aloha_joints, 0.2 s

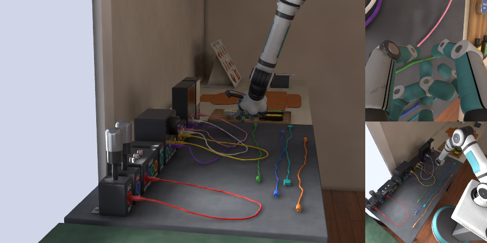R joints 29 62 97 64 -31 45, 563 -414 64, 22 -65 -72, -83 -51 21, 24, tips 0 -25 147, 25 -9 147, 15 22 147, 5 -7 131, 20 7 93. Torso joints 812. Base. Camera 407 1730 519, 18 -96 -21, -98 -19 0
[0.511, 1.081, 1.694, 1.125, -0.537, 0.780, 0.15, 0.000, -0.025, 0.147, 0.025, -0.009, 0.147, 0.015, 0.022, 0.147, 0.005, -0.007, 0.131, 0.020, 0.007, 0.093, 0.812, 0.000, 0.000, 0.000]

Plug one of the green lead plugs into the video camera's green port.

[0.582, 1.126, 1.584, 1.253, -0.530, 0.655, 0.15, 0.000, -0.025, 0.147, 0.025, -0.009, 0.147, 0.015, 0.021, 0.146, 0.005, -0.007, 0.131, 0.020, 0.007, 0.094, 0.813, 0.000, 0.000, 0.000]
